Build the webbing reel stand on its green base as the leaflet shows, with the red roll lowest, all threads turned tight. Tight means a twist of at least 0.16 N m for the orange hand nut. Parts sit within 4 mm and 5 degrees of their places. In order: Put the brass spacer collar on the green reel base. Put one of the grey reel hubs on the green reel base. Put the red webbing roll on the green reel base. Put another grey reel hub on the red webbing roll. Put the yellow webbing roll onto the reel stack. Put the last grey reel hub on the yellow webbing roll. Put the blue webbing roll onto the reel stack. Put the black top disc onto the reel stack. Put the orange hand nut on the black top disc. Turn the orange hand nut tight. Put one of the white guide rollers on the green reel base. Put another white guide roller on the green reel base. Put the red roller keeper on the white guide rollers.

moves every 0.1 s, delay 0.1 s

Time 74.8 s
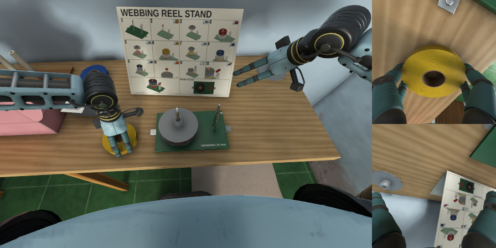C560 R563589350481586548407500463112t518406613i519594613m481595613r481407614e623553266 L442621306484599493541500409104t519559631i519439631m481440632r481561632e390535277

L523449503
L535443505
L544442506
L549445508
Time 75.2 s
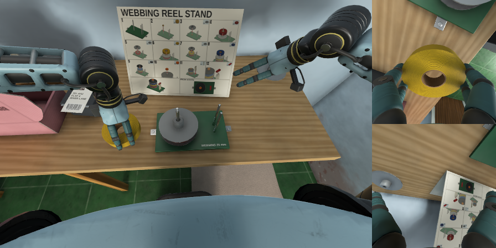C560 R563589350481586548407500463112t518406613i519594613m481595613r481407614e623553266 L450605308485599493541500409104t519559631i519439631m481440632r481561632e392530278

L552448508
L555451509
L557454510500500500500e551477520
L561462511e556481520
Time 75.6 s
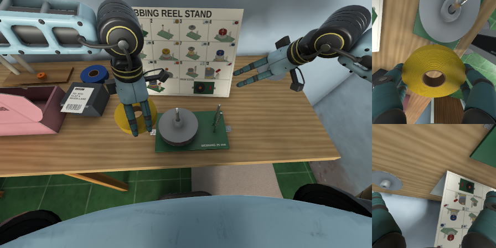C560 R563589350481586548407500463112t518406613i519594613m481595613r481406614e623553266 L467588311484598493541500409104t519559631i519439631m481440632r481561632e404522284

L565471511e561486519
L561486508e556495518
L549504505e545503515
L531513502e530507511
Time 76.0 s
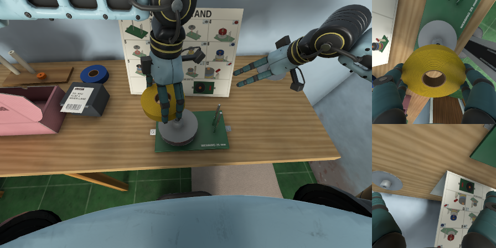C560 R563589350481586548407500463112t518406613i519594613m481595613r481406614e623553266 L488579314484598492542500409104t519559631i519439631m481440632r481561632e423516291

L515512501e515506506
Le506504503
hold
hold
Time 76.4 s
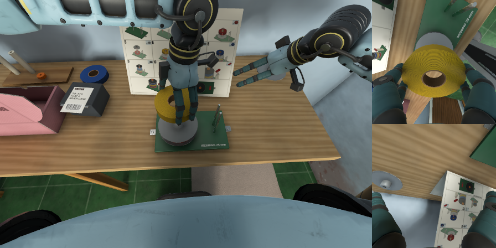C560 R563589350481586548407500463112t518406613i519594613m481595613r481406613e623553266 L494582315484598493542500409104t519559631i519439631m481440632r481561632e431518293

hold
L499511499
L499524498
L499536498
L499541499
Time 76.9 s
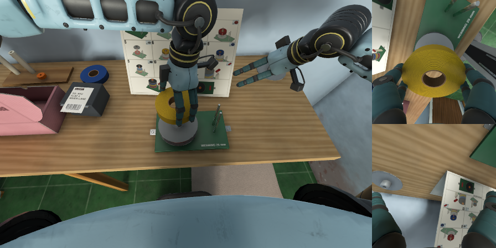C560 R563589350481586548407500463112t518406613i519594613m481595613r481406613e623553266 L494585315484598493542500409104t519559631i519439631m481440632r481561632e431519294

L499539499
L499534498e505513506
L499528498e503509504
L499522499501500499500
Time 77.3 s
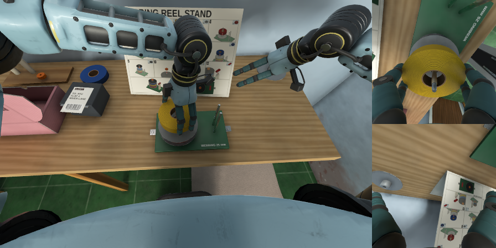C560 R563589350481586548407500463112t518406613i519594613m481595613r481406613e623553266 L494599314484598492542500409104t519559631i519439631m481440632r481561632e432525296

L499519499
L499518499t499481503i501529504m501529503r501471503
Lt500494501i500509502m500510502r500490502
L499506499t500501500i500499500m500499500r500501500
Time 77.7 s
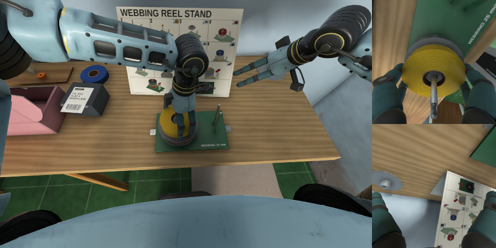C560 R563589350481586548407500463112t518406613i519594613m481595613r481406613e623553266 L494606314485599493542500409105t519559631i519439631m481440632r481561631e433527298

Lt500503500i500497500m500497500r500503500
Lt500505501i500495500m500495500r500505500
Lt500512496i500489496m500489496r500511496
Li500490495m500490495
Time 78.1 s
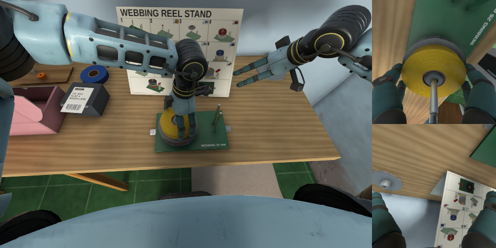C560 R563589350481586548407500463112t518406613i519594613m481595613r481406613e623553266 L494608315485599493542500409112t519564631i519435631m481436631r481564631e433528298

Lt499506497i500495497m500494497r500506497
hold
hold
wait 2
R502500501501501500500t501513509i500487509m500487509r500513509 L501485500
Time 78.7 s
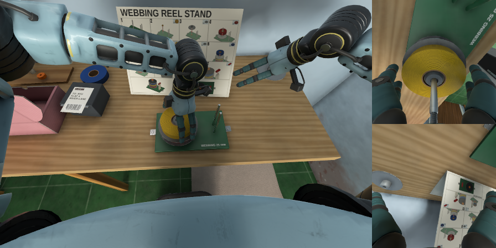C560 R563589350481586548407500463112t518406613i519594613m481595613r481406613e623553266 L494608315485599493542500409112t518573628i519427627m481427627r481573628e433528298

R505501504 L503468501t500492503i500506503m500507503r500492503
R508502507501502500500i500487508m500488507r500513508 L503449503t500486504i500512504m500513504r500486504
R511503509502502500500t500510506i500489507m500491505r500511507 L500439506t500487503i500512504r500487503
R513503511502503500500t500509505i500490506m500491505r500510506 L487438513t500489501i500510502m500510501r500489501
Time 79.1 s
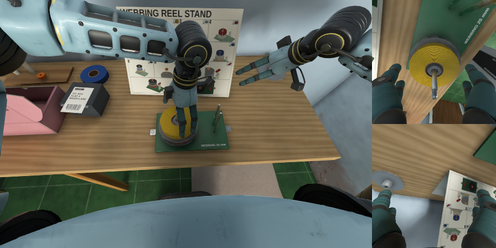C560 R565590351481585549407500464112t519418622i519581622m481582622r481419622e623553265 L495597315485599493541500409112t518563631i519434630m481435630r481564630e432525297

R516504513502503501500t500509505i500487508m500490506r500514508 L472443521t500488500i500514501m500513500r500487500e482481488
R517505514502504501500t500514506i500487506m500487507r500513506 L458451527t500489500i500512500m500512500r500488500e475485487
R518505515503504501500i500488505m500488506r500512505 L448459530t500489500i500511500m500512500r500488500
R519505515503504500500t500510503i500489502m500489504r500510502 L443465530t500489500i500511500m500512500r500488500
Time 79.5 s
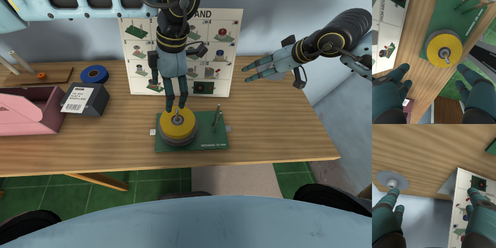C560 R570591356482584551405500468112t519432629i519568629m481571628r481432630e623553265 L486579323485599493541500409085t518549631i519448631m481448631r481551631e427519293

R519505515503504500500t500512501i500486501m500491502r500514501 L440468530t500489500i500511500m500512500r500488500
R520505516502504500500t500514501i500487500m500486501r500512500 L439470530500500501500t500489500i500511500m500512500r500488500
R519506516502504500500t500513500i500488500m500487500r500511500 L438472529t500489500i500511500m500512500r500488500
R519506515503504500500t500512500i500488500m500488500r500511500 L438474529t500495500i500511500m500510500r500495500e482498490
